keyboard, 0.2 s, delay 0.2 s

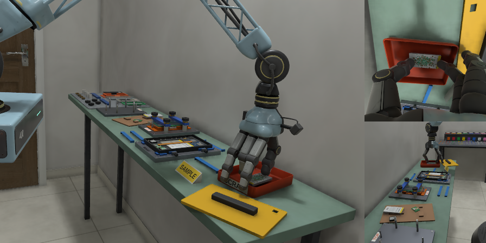R 225 318 822, 0 100 0, -75 0 -66, 56, tips 0 -39 176, 30 95 176, 0 41 178, -30 94 177. Camera 360, 2 23 97, 100 -8 0

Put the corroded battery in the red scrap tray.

> x14 thumb 0 -26 7 index 0 17 -9 middle 0 34 13 ring 0 19 -12
